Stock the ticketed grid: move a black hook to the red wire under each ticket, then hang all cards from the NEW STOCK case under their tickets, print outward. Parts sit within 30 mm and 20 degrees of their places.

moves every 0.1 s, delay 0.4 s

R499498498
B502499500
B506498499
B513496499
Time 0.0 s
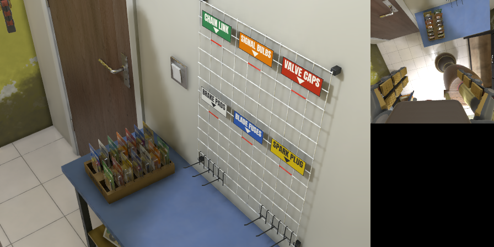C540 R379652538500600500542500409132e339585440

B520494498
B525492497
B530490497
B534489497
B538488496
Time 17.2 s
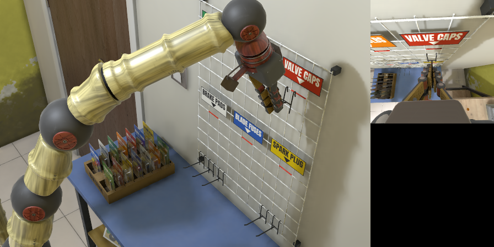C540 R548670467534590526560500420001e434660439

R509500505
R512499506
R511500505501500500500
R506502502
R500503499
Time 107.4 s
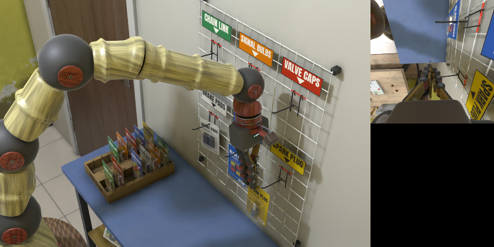C540 R539733469510598486580501560000e437629448

R502500500
R503501501500499501500
R503500501
R503499501
R503499502
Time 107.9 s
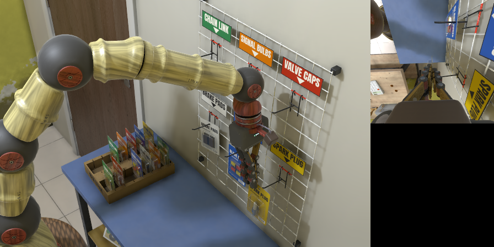C540 R540733469511598486580500560000e437629448

R502500502
R502501502
R503501502
R503501502
R503501502
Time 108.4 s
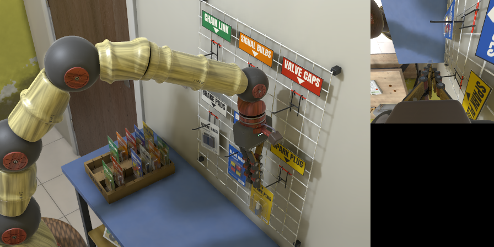C540 R542733470510599486579501561000e440630449

R503500502
R503500502
R503499502
R503499502501500499500
R503499502
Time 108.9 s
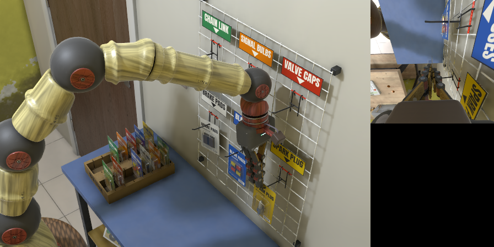C540 R544735472510599486579501561000e442631450

R503500502501500498500
R504500502502500497500
R503499503503500496500
R503499502504500496500
R504499502504500496500
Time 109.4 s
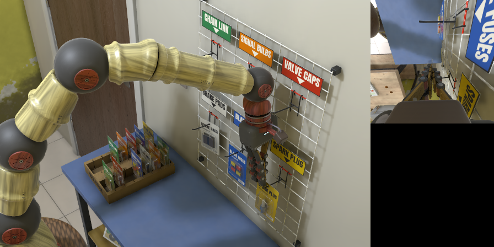C540 R546736474511599487579499561000e444632451

R504499502503500496500
R504499502503500496500
R503499503503500496500
R503499502503500496500
R501499501502500497500
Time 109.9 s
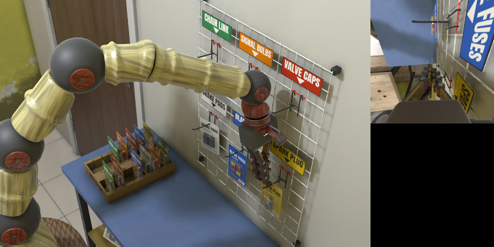C540 R549736476518598493579490561000e442631450

hold
hold
hold
R500498499500500500510
hold
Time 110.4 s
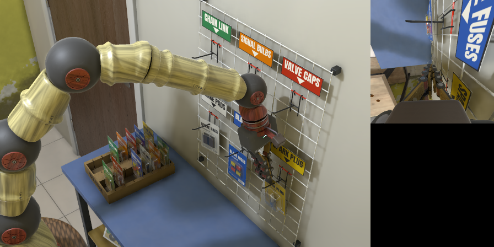C540 R550736477524597497578483560000e440631449

R499496499
R499490499
R498485499500500500505
R496483497500500500504
R491486493
R484492487
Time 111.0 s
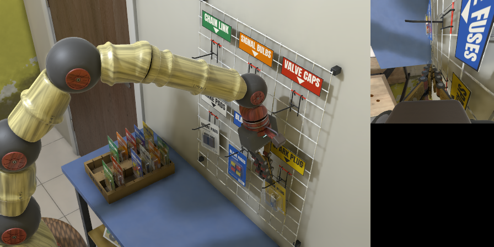C540 R551736477523597497578483560001e440630449

R474498480
R465499474
R460500476
R461502485
R463507501
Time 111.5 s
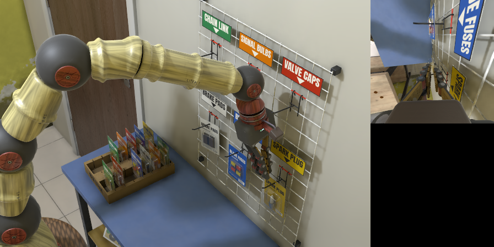C540 R547730474524597497578483560005e435628447

R466511518499501502500
R466515529
R467516535499500502500
R466515536499500502500
R466515536499501502500
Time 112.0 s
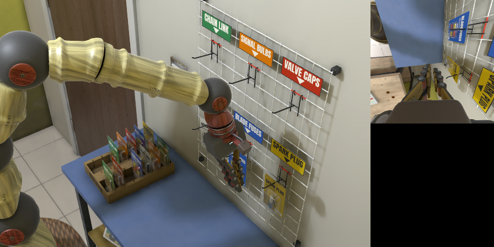C540 R525732467524597497578483560006e416622442

R466516536499501503500
R467515537
R467516537500501503500
R467516536499501503500
R467516536499500503500
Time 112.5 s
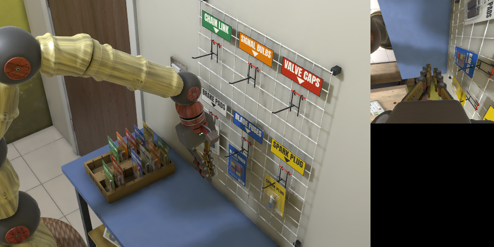C540 R509741485521597494579486559006e413622445

R467515537500500503500
R467515537500501503500
R467516536
R467516537500501502500
R467515537499501503500
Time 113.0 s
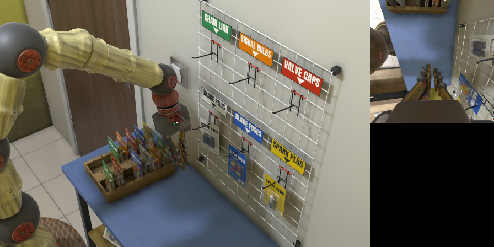C540 R490751508517598490581492559006e414625455

R467515537499501503500
R467516537
R467516537500500502500
R467515537500500503500
R469514535
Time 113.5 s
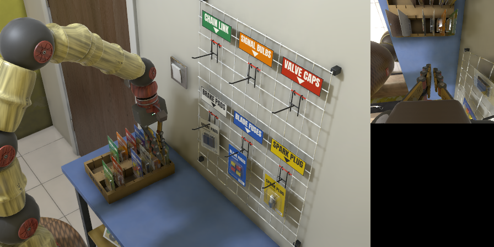C540 R473759526514598487582496557006e414628466

R473512531501501502500
R480509523
R487505514
R493502507
R497499502
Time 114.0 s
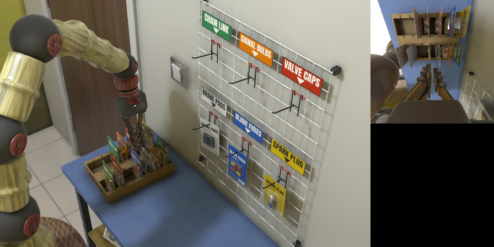C540 R454769548511598485582500557006e413636484

Re502500508
R500498499500500500500
hold
hold
R499501499500500500511
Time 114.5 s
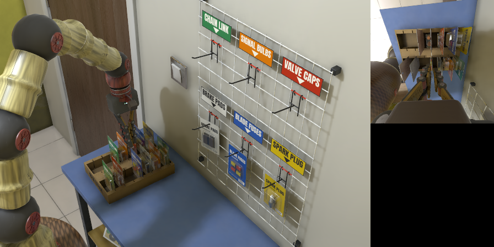C540 R449772554510599486583500556006e412637487

R499505498
R499509498
R499510498
R499512498
R500512498
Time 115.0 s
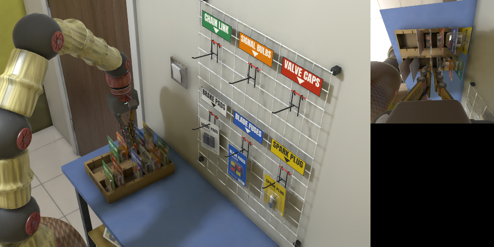C540 R449773554510598485583500556006e413638488

R501510499
R501507500
R500503499
hold
hold
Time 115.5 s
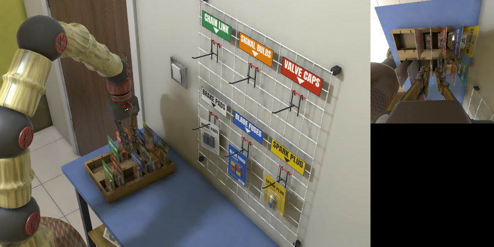C540 R449779554510598485583500556017e414640491

R499498499
hold
R500499499500500500483
hold
hold
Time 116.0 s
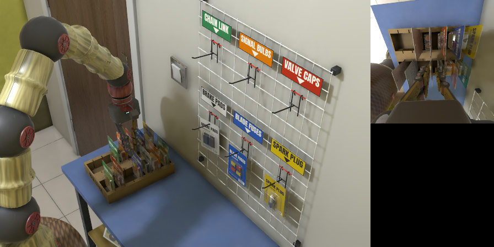C540 R450782554510598485583500556017e414641492

hold
hold
R499498499
hold
hold
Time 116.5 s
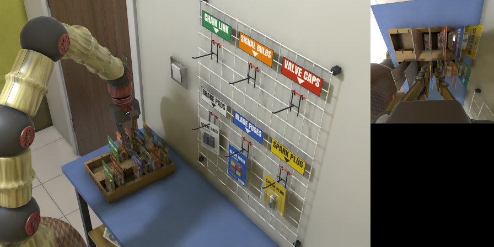C540 R450782554509598485583500556009e414642492

hold
hold
R499495498
R499489498
R500481499
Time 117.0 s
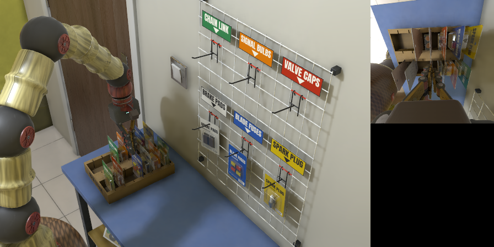C540 R450782554509598485583500556000e414642492

R500472499
R499466498
R499462498
R500457498
R502451496
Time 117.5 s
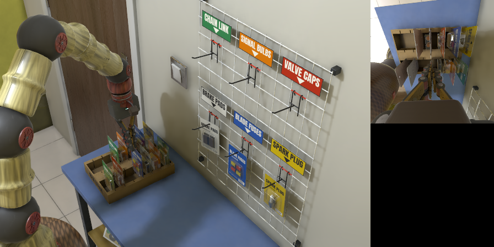C540 R450775555509598486583500556000e413638489

R507452490
R514458482
R522468473
R529479465500499500500
R533487461
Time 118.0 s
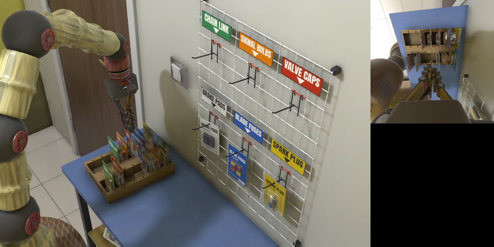C540 R451751553510599486583500556000e409630478

R534490459499499499500
R534491459499499499500
R534492459499499499500
R535492459499499499500
R535492458499498499500
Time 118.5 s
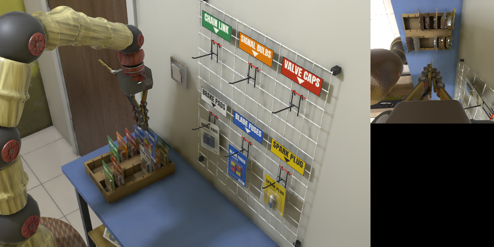C540 R465741537509599487582500557000e410625466

R534492458
R534491458500499499500
R535491459
R535492461499499499500
R535493468
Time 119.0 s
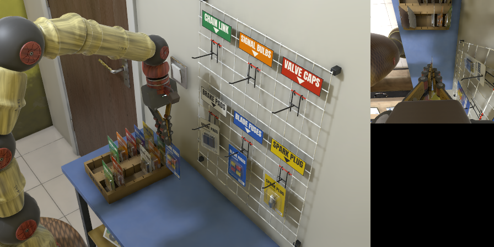C540 R486737513509599486581500559000e412623454

R535494479
R534495492
R532497505
R526498510
R518498509
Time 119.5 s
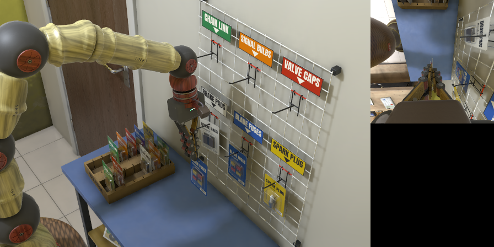C540 R505733495510599487580500560000e417623451

R509498505
hold
hold
hold
hold
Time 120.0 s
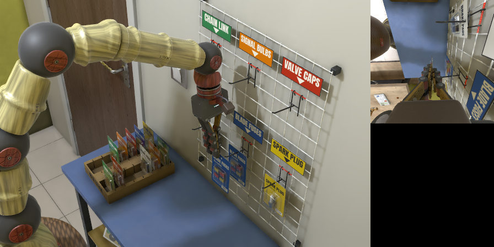C540 R517733499510598486580501560000e426626456

R501499500
R502498501
R503498501501500500500
R503499501
R503500501
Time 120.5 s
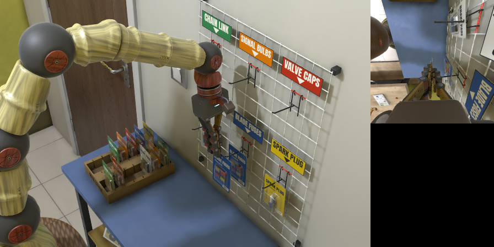C540 R517733499510598486580500560000e427626456

R503500501
R503500502
R503501502
R503501501
R503501501
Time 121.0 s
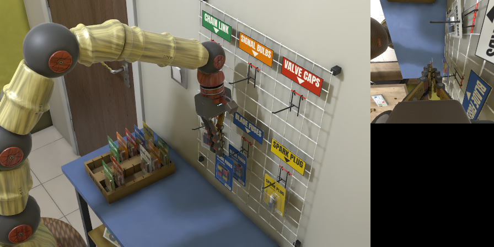C540 R519733501510599487580500560000e428627457

R503501501
R503500501
R504499502
R504499502
R503499501
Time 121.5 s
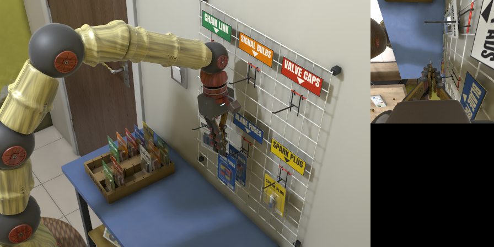C540 R521735502510599487580500560000e430628458

R503499501501500499500
R504499502502500497500
R504499502503500496500
R503499502504500496500
R503499502504500496500
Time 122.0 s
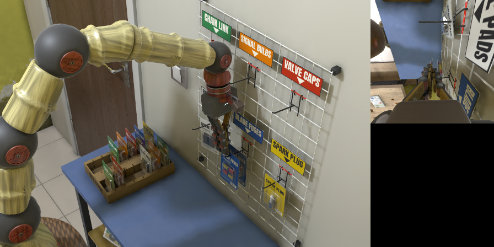C540 R523735504510599487580500560000e432629460

R504499502503500496500
R504499502503500496500
R503499501502500497500
R501498499501500498500
R499498498
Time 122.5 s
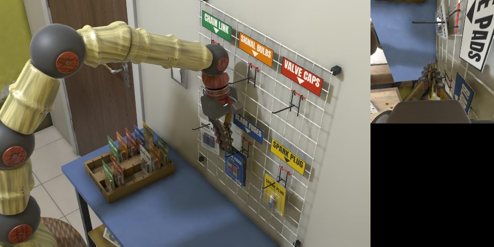C540 R526736506518598493579490560000e431628458

R496498496
R496498496
R497498497
hold
hold
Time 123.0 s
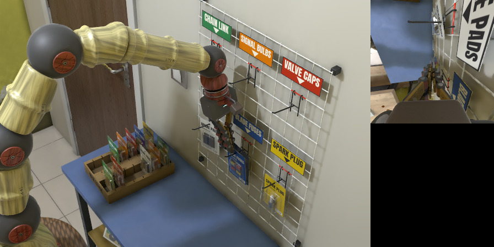C540 R527736506521598494579486560000e430628458

hold
R500498498500500500510
hold
R499495498
R499490499
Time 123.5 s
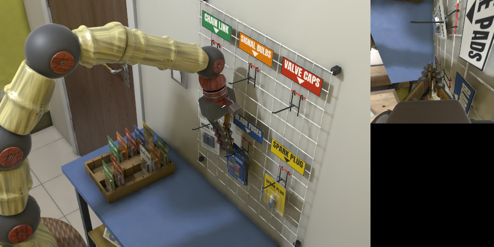C540 R526736506521598494579487560000e429628457

R498485498
R497483497500500500492
R492486493
R484492487
R474497480
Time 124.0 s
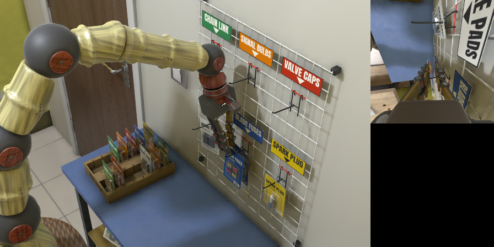C540 R526733506521598494579487560016e428627457

R466499474
R462501478
R463505489
R466511505
R469515520499500502500
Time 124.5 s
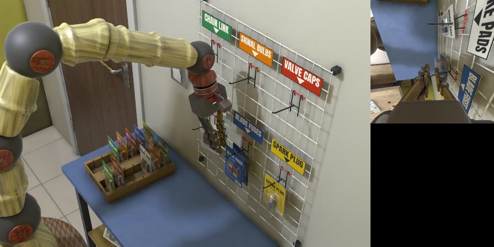C540 R517729499521598494579486560011e421624452

R469519530499501503500
R469520535499501503500
R469520536499501503500
R469519536499501503500
R469519536499501503500
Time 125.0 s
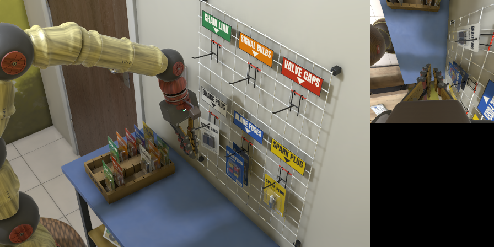C540 R497736503520598493580488559005e410622448

R469520536499501503500
R470520537499501503500
R470519537499501503500
R470519537
R469520536500501502500
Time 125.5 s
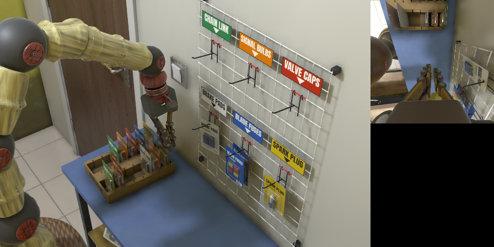C540 R480748524515598489581494558005e413625461

R470520536499501503500
R471521537
R476522535500500502500
R484523529
R492520522
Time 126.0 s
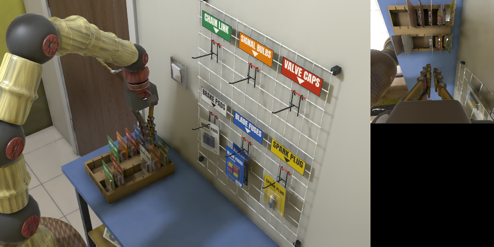C540 R466758542512598486582498557005e414630473

R497514513
R500507506
hold
hold
hold
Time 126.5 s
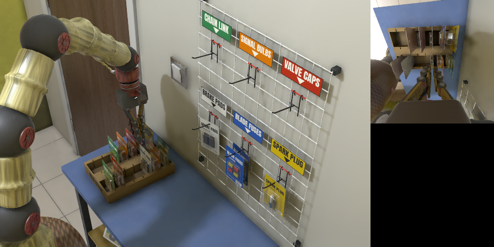C540 R457771559510598484582501557005e416640491

R499502499501500500511
R499506499
R500509498500501500500
R500510498
R500511498
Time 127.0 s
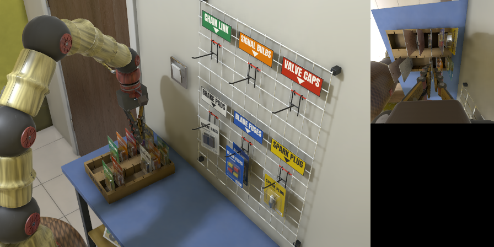C540 R457772559510599486582500557005e416641491

R500511498
R500510499
R500508499
hold
hold
